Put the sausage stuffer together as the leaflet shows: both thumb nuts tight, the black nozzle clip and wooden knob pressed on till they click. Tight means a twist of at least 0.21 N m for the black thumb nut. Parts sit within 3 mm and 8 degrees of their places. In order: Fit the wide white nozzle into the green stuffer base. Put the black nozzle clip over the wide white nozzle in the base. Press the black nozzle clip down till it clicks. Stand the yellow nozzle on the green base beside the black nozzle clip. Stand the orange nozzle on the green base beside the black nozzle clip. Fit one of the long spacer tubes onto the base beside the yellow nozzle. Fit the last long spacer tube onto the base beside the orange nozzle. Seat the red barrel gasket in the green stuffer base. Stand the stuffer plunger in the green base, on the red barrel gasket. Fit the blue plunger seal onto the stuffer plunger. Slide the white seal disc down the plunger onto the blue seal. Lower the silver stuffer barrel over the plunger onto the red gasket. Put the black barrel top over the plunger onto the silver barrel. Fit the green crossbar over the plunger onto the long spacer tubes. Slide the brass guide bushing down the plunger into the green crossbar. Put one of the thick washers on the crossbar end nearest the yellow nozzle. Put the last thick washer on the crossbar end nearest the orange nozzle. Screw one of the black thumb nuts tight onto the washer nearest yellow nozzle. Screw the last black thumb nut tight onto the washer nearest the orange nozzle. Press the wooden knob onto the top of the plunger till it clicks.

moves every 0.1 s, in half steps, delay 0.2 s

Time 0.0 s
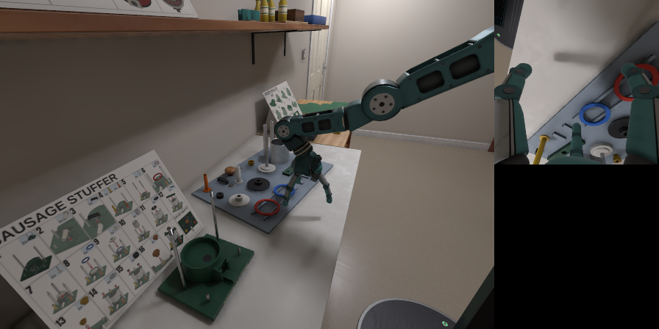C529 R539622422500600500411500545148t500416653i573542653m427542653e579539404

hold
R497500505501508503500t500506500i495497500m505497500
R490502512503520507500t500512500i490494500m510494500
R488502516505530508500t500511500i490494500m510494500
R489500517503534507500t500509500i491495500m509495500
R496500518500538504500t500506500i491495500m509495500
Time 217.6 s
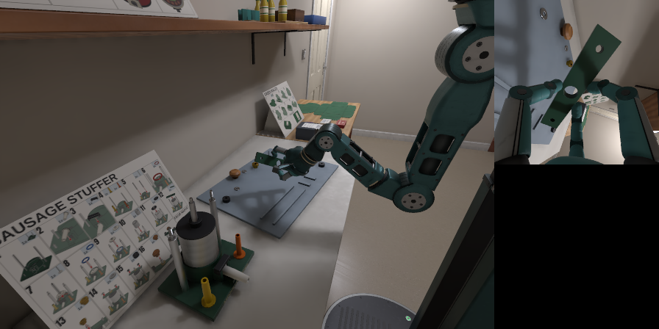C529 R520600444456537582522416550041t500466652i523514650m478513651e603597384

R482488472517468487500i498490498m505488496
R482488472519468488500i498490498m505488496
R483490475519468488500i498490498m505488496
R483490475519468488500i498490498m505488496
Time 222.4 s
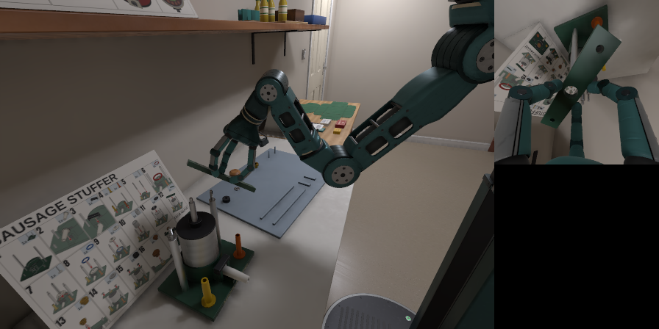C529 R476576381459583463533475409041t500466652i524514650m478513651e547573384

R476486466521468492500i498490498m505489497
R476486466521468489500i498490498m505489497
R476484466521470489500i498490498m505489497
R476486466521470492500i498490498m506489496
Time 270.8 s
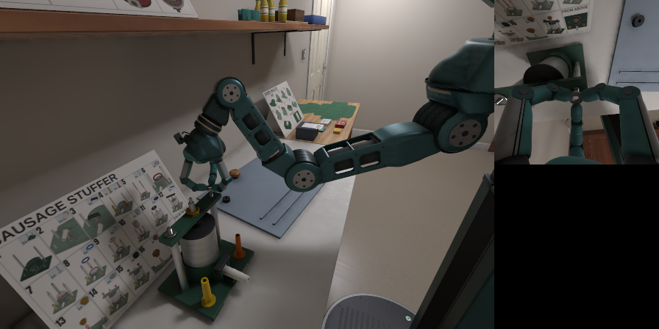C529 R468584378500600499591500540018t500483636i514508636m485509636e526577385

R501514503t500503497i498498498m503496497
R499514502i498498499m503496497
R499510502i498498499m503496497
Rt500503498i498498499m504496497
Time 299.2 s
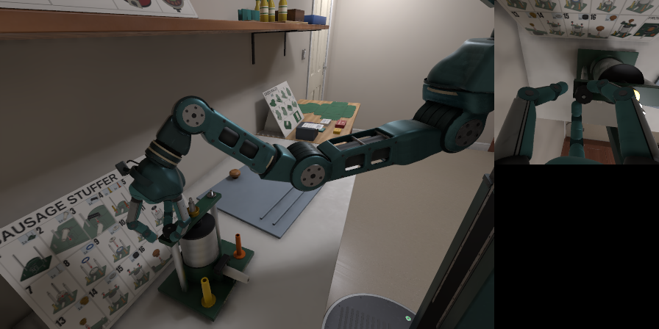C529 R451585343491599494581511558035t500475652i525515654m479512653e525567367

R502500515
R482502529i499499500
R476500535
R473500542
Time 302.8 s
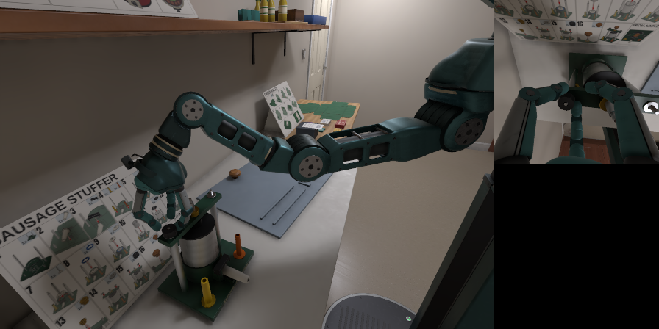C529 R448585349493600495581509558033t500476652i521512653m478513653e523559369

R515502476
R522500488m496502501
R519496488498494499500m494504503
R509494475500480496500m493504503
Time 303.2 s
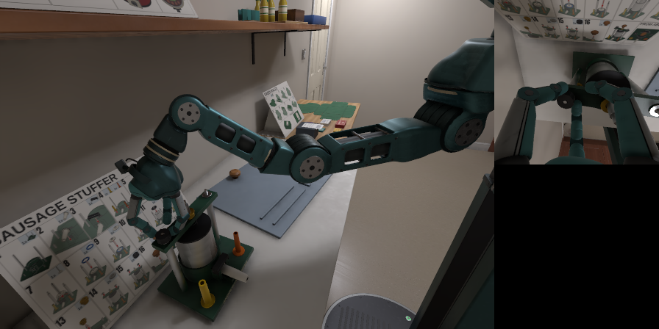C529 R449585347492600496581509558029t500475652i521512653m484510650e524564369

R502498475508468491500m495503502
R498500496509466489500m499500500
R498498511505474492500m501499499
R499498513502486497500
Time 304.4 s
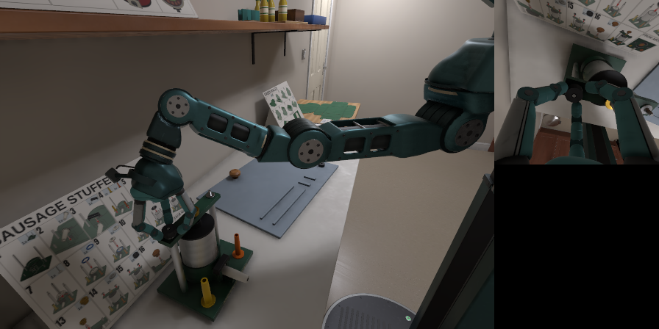C529 R450585345500600500564500577034t500475652i522513653m478513652e522551369

Ri495497500
Ri495497499m504498500
Ri495497499m504498500
Ri499499499m501500500
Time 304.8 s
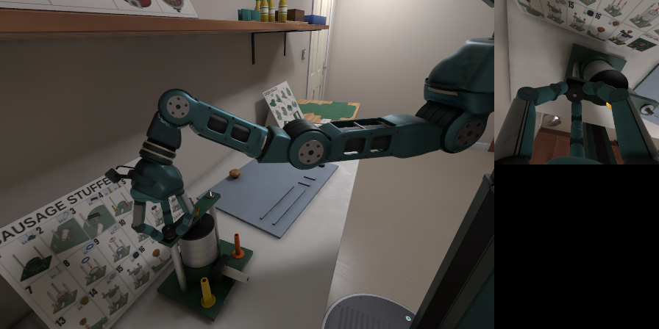C529 R450585345500600500564500577028t500475652i517510653m481511652e522551369

Rt500509497i489493494m510494495
Rt500518492i478487486m521488487
Rt500524488i470483478m529483479
hold
Rt500525487i469482476m531482477
hold
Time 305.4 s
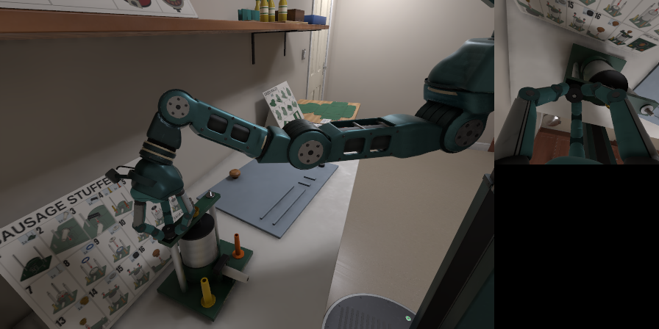C529 R450585345500600500563500577022t500478651i514508651m483510651e522551369

hold
R501498498500516500500
R501498498500532500500
R499498497500538500500
R499498497500540500500
R499498497500542500500
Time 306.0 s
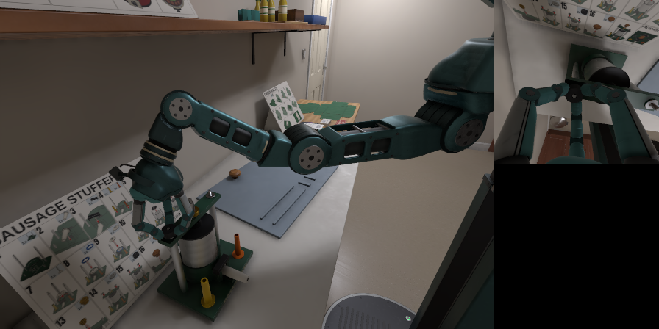C529 R450585345500600500575500566022t500478651i514508651m483510651e523555368

R499498497500540500500
R498498499500526500500
hold
hold
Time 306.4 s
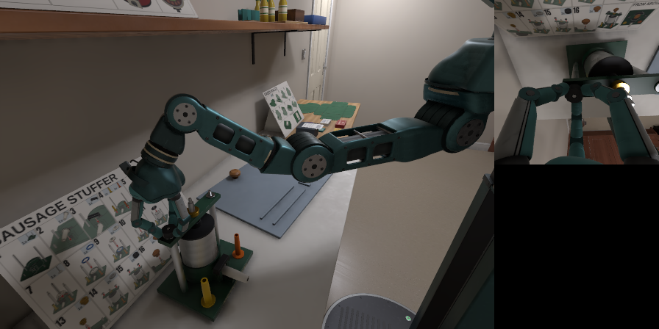C529 R451585345500600499589500546022t500478651i514508651m483510651e523558365

R500500500500500500500
hold
hold
hold
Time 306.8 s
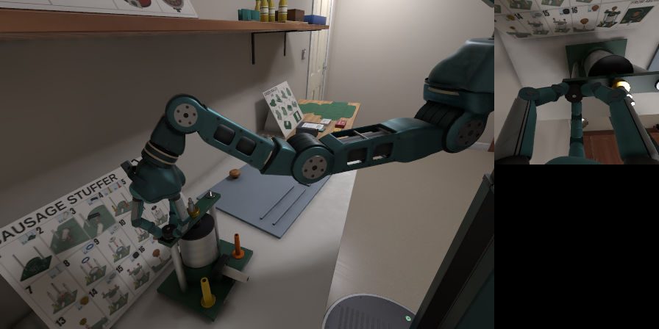C529 R451585345500600499588500547022t500478651i514508651m483510651e523558365

Rt500522489i473485481m527485482
Rt500509496i488493494m512493494
Rt500499500i500500501m500500501
Rt500499500i501500500m499500500
Rt500499500i501501500m499501500
R498502499t500499500i501501499m499501499
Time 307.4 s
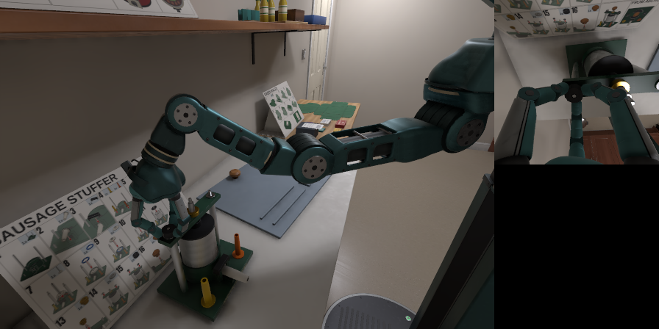C529 R451585345500600499588500547025t500476652i516509653m482510652e523558365

Rt500499499i501501499m499501499
hold
R500498500
R500480500500502500500t500502500
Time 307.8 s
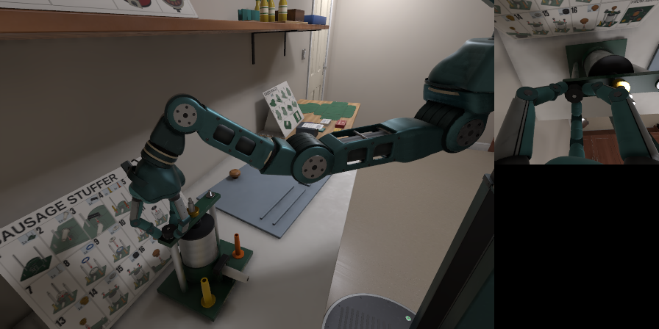C529 R450585345500600499589500546029t500474651i517510652m480511651e523558365

R499456502502504501500
R508440524503508502500
R523440554504510500500t500500501i504503501m498501501
R534452581504512500500t500499501i505503501
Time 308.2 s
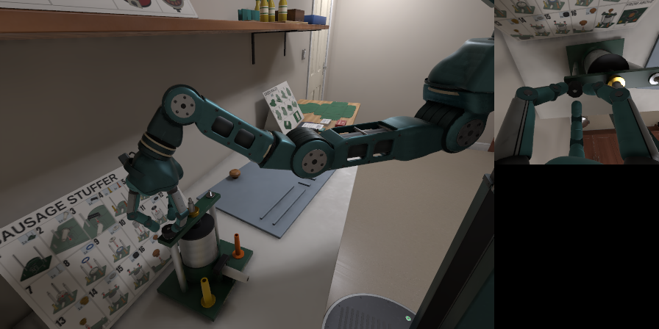C529 R451578346499600501590500543028t500476651i517510651m480511651e523553365

R542468595506514501500t500498501m497501501
R548486601504514500500
R552496601504516500500
R549500602503516502500
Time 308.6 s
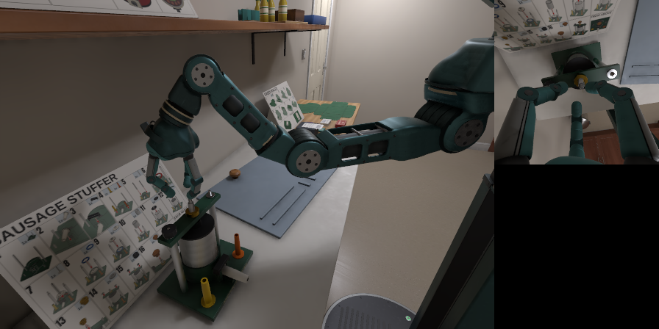C529 R459570365498600504594501535034t500474652i522513652m478513652e522560374

R543502605504518509500
R534502608502520515500
R527502611502522520500
R528504610502522520500
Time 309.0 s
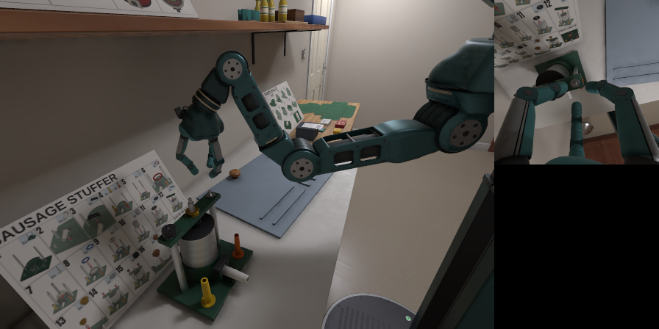C529 R467570386491599506597508522035t500474652i522513652m478513652e524570386

R534506608503522518500
R540510605504522517500
R544512603503520514500
R546514600503520511500
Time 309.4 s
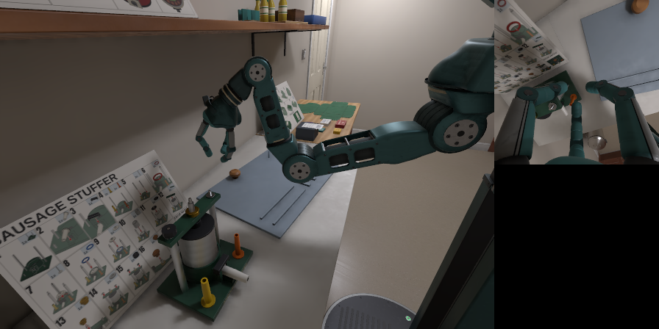C529 R474571409478597510597522507035t500474652i522513652m478513652e529580399

R550516597502520508500
R556520594503520507500
R560524592501520506500
R562526589502520504500
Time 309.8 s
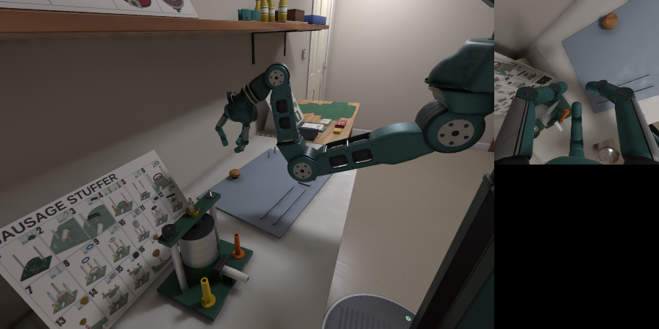C529 R484574429473595515596529493035t500474652i522513652m478513652e536587412

R563526587501522503500
R566528584500522500500
R569532581498520499500
R574534577498520496500
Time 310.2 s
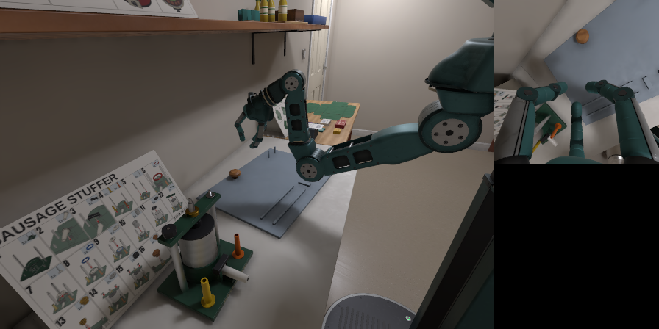C529 R497580448473594519593531479035t500474652i522513652m478513652e546594422

R576534574498520496500
R579534571496520495500
R581536567493522496500
R583540564493522496500
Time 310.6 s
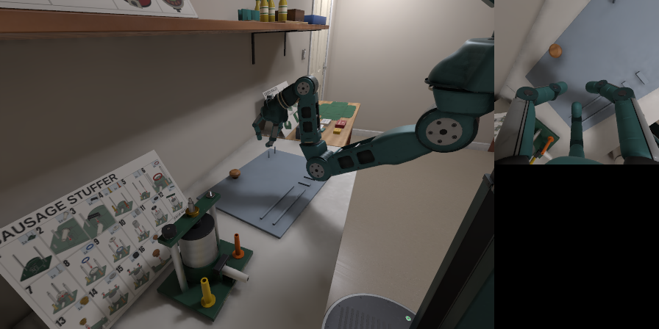C529 R513587463477595521589529466035t500474652i522513652m478513652e558600431

R582540561493522493500
R586540559491522492500
R588542555490522494500
R589544551487522494500
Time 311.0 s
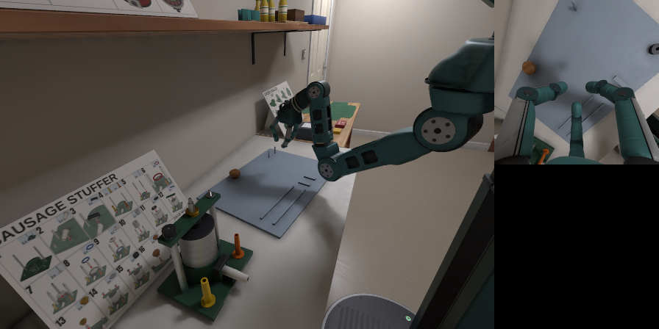C529 R531595476484597518584523450035t500474652i522513652m478513652e570604436

R591544547485522493500
R593544544486522491500
R592544541488520490500
R594544538488518490500
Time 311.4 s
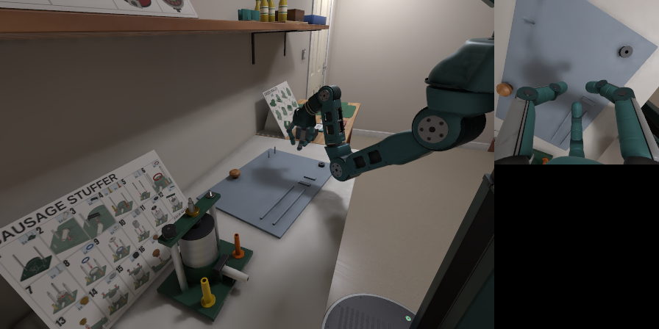C529 R550605486491599510575513436035t500474652i522513652m478513652e582607440

R594546535488516490500
R586546533489514491500
R571546530493514493500
R546542521498512496500
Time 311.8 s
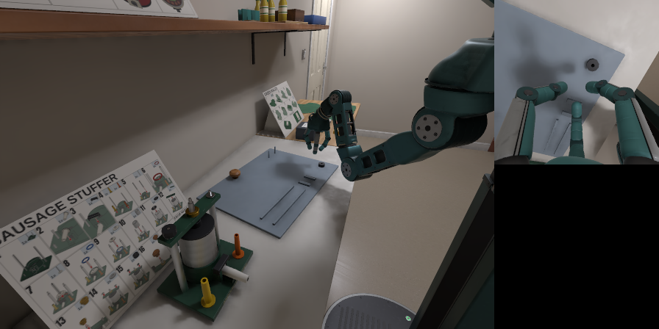C529 R569614494498600501568502426035t500474652i522513652m478513652e592610441

R520536510499508497500
R503526502
R499516502
R500506500502500501500
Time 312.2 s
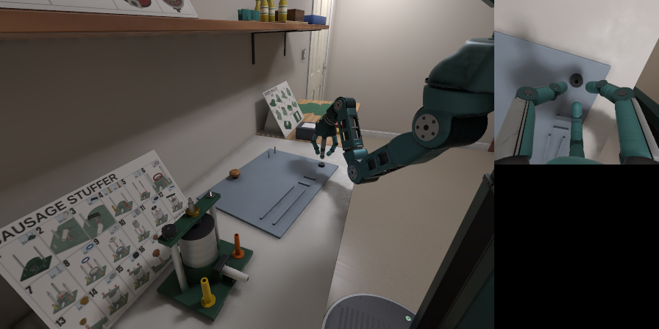C529 R576622496500600499563499422035t500474652i522513652m478513652e596612439

R500502500
hold
hold
R498522499t500498500i502501500m498501500
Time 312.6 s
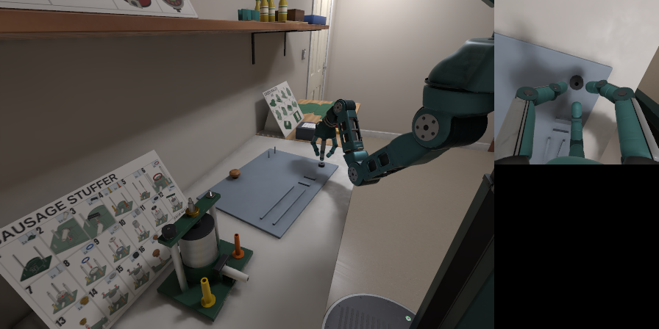C529 R576623497500600500563500422035t500474652i522513652m478513652e596613438

R498542499t500497500i503502500m497502500
R501546498
R500534500
R500524500500502500500
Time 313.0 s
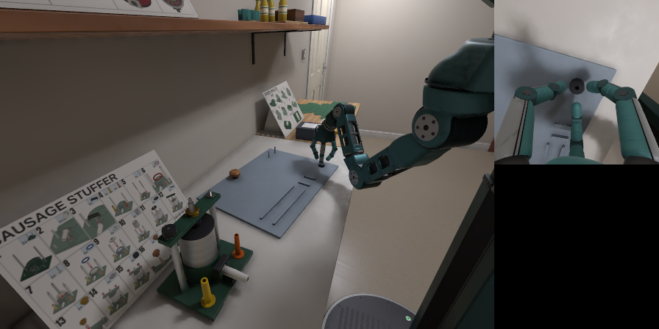C529 R575629496500600500563500422040t500472652i525514652m475514652e597616435

R500516500
R500508500
hold
hold
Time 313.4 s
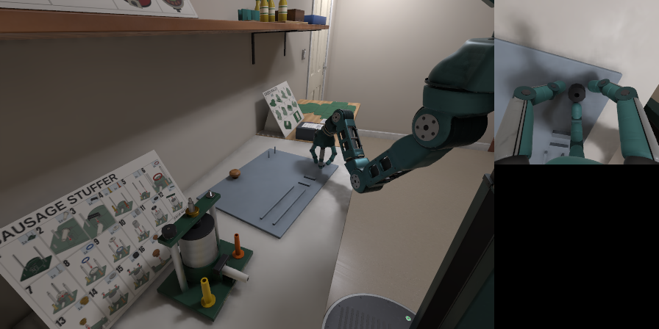C529 R575633497500600500563500422041t500471652i525515653m475515652e597617433

hold
Rt500505500i496497500m504498500
hold
Ri496497500m504498500
Rt500505500i495497500m504498500
Rm504498500
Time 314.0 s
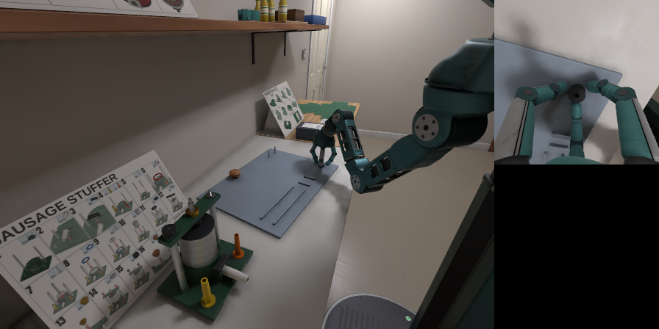C529 R576633497500600500563500422034t500475652i522513653m478513652e597617433

Rt500505500i495497500m504498500
Rt500499500i499500500m504498500
Rt500502499i497498498m503499499
Rt500506497i491495495m508496496
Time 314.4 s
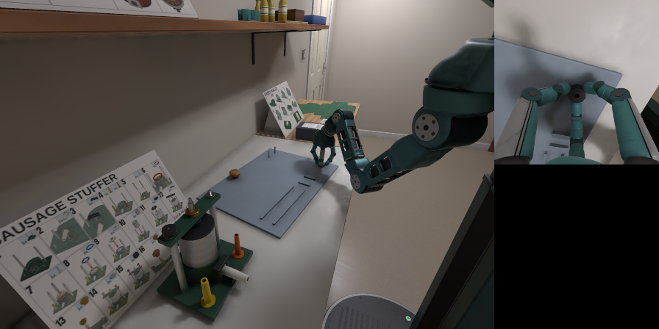C529 R576633497500600500563500422027t500479653i519511653m481511653e597617433

Rt500511496i487492494m511493494
Rt500508497i490494496m509495496
hold
hold
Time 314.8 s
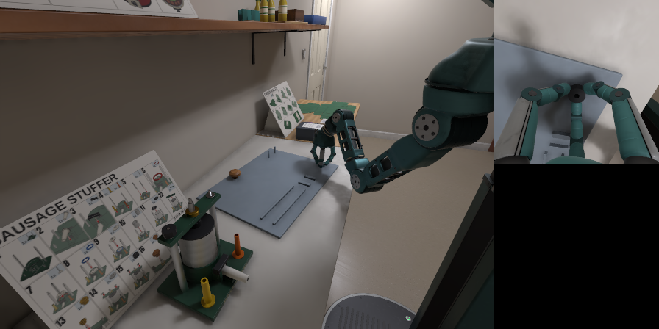C529 R576633497500600500563500422024t500480652i518510652m482510652e597617433

R500476500500498500500
R496452495500496500500
R477438473500488500500
R452442449502480501500
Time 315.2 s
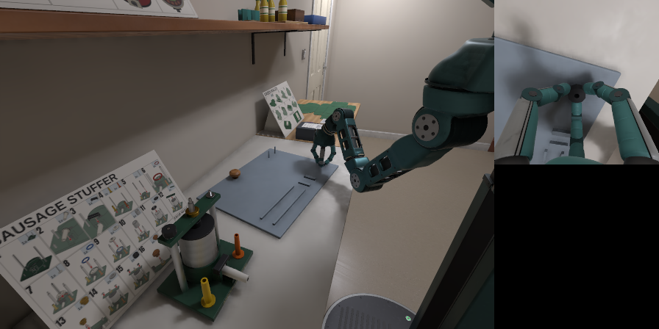C529 R575628496500600500563500423025t500480652i518510652m482510652e596616435

R428446441505478503500t500508497i490494495m509494496
R416450445509478508500t500509496i488493494m510494495
R410454448512478510500t500510496i487492493m512493494
R410456451513480513500t500511495i487492493
